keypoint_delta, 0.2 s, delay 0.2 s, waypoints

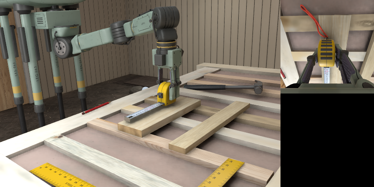R 79 277 932, 0 100 0, 75 0 -66, 40. Camera 385, -2 28 96, 100 6 0

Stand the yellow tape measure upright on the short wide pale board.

R499505499511499490490499508
